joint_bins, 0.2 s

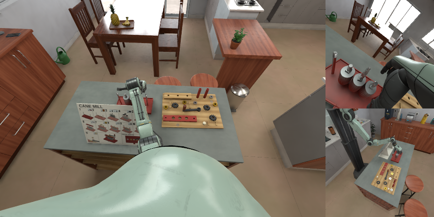R joints -28 28 81 -13 -73 22, 692 301 155, 0 2 -100, 99 11 0, 69, tips 20 -5 148, 19 115 150, 8 52 90, -14 48 79. Torso joints 802. Base. Head 11 56. Camera 100 14 910, 55 11 -83, 19 -98 0

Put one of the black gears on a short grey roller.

143 123 136 143 129 106 122 128 134 128 128 122 128 128 128 128 128 128 128 128 128 128 128 128 128
